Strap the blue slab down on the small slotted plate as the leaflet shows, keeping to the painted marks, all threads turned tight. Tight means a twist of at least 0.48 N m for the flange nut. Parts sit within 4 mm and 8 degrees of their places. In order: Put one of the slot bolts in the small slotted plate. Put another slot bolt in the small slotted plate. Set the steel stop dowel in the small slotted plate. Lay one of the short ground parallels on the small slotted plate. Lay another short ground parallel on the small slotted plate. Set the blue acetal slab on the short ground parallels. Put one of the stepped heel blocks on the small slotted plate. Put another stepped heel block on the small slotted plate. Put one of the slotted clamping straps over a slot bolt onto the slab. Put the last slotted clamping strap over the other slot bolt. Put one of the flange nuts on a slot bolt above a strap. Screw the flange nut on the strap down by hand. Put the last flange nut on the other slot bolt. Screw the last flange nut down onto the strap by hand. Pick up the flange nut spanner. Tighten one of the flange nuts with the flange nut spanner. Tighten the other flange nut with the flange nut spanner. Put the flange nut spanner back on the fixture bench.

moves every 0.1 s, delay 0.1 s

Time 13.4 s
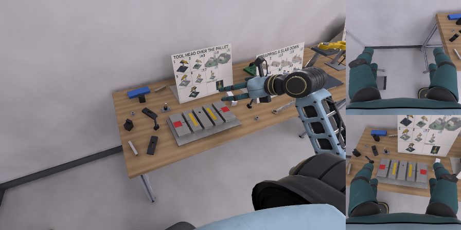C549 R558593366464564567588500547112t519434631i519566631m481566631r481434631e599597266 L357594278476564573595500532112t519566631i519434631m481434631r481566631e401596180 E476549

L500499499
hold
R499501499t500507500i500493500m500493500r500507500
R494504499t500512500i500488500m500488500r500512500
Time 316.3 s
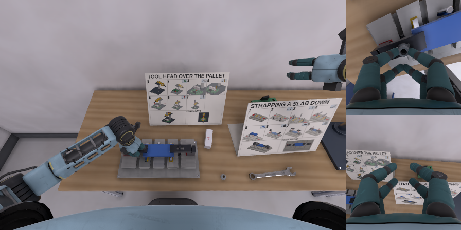C557 R594579345494564576600500507024t519480631i519520631m481520631r481480631e620567234 L451668314498600502584503446013t519515630i519486630m481495628r481505627e396600262 E500557

L492500508500572499500t500487495i500521490r500488494
L494500509499572499500m500512494
L496500510500572499500t500488495i500520491m500511494r500489494
L499499511500572500500i500519492m500510495r500490495
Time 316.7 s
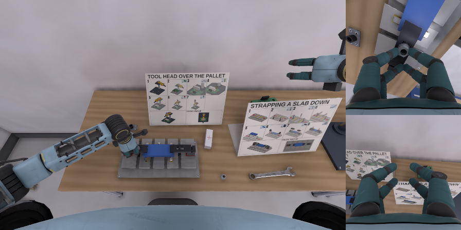C557 R594579345494564576600500507024t519480631i519520631m481520631r481480631e620567234 L449668317500600503519503402013t519515630i519486631m481494628r481505628e392595267 E500557

L502499511500573500500t500489496r500491495e499486520
L504499510500573500500i500518492m500509495e501487521
L506499509500573500500
L508499508500572500500m500509496r500491496
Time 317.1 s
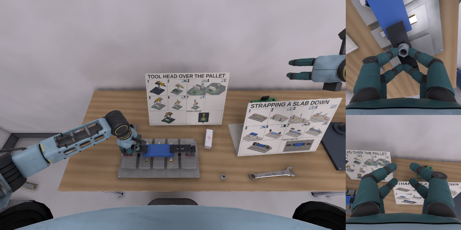C557 R594579345494564576600500507024t519480631i519520631m481520631r481480631e620568234 L450668321502600502441502419013t519515630i519485631m481494628r481506628e393591273 E500557

L509499506500572500500t500490496
L510499504500572500500
L511499501500572499500
L512499499500573499500i499517493m500508496r500492496
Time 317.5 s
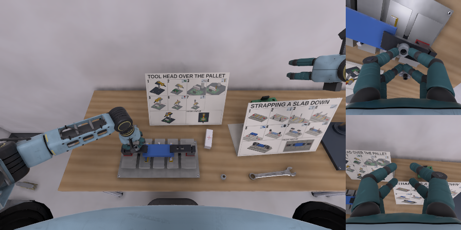C557 R594579345494564576600500507024t519480631i519520631m481520631r481480631e620567234 L453668323502600500401502487013t519515630i519485631m481494628r481506628e395589278 E500557

L511500496500573500500
L510500494500573500500
L509499492500572500500t500490497i499516493
L507499490500572500500i499516493r500493496e504490513
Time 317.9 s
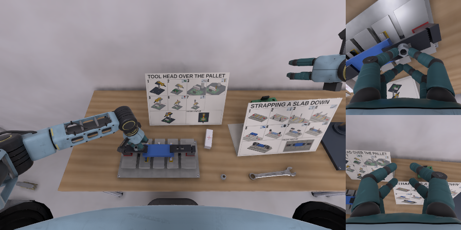C557 R594579345494564576600500507024t519480631i519520631m481520631r481480631e620568234 L457668322501600498423503563013t519515630i519485631m481494628r481506628e397587282 E500557

L506499488500572500500i499516493e502489512
L503500487500572500500t500491497i499515494m500507497r500493497
L501500487500571500500t500492497i499514494m500506497r500494498
L499500489500561500500i499513495m500505498r500495498
